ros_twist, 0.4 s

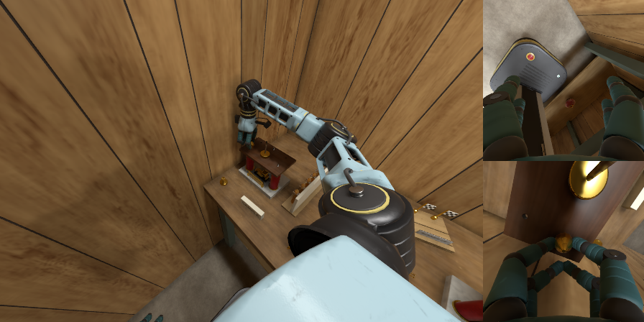R 504 -440 934, 0 1 -100, -44 90 1, 17, tips 18 -16 131, 19 17 131, -19 5 127, -19 -6 127. L 239 171 709, 11 -37 -92, 67 -65 34, 112, tips 19 66 131, 19 -66 131, -19 -66 131, -19 66 131. Base. Head -42 45. Camera 113 -56 1374, 53 -47 -71, -67 -74 0

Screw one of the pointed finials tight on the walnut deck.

right_twist: {linear: {x: -0.006, y: 0.008, z: 0.002}, angular: {x: -0.01, y: -0.01, z: 0.55}}
right_gripper: {position: 0.004}
right_thumb: {thumb_x: -0.001, thumb_y: -0.034, thumb_z: 0.015}
right_index: {index_x: 0.000, index_y: 0.049, index_z: 0.021}
right_middle: {middle_x: 0.000, middle_y: 0.027, middle_z: 0.015}
right_ring: {ring_x: 0.000, ring_y: -0.026, ring_z: 0.015}
left_twist: {linear: {x: 0.000, y: 0.000, z: 0.000}, angular: {x: 0.00, y: 0.00, z: 0.00}}
left_gripper: {position: 0.112}
left_thumb: {thumb_x: 0.000, thumb_y: 0.000, thumb_z: 0.000}
left_index: {index_x: 0.000, index_y: 0.000, index_z: 0.000}
left_middle: {middle_x: 0.000, middle_y: 0.000, middle_z: 0.000}
left_ring: {ring_x: 0.000, ring_y: 0.000, ring_z: 0.000}
cmd_vel: {linear: {x: 0.000, y: 0.000}, angular: {z: 0.000}}
head: {pan: 0.00, tilt: 0.00}
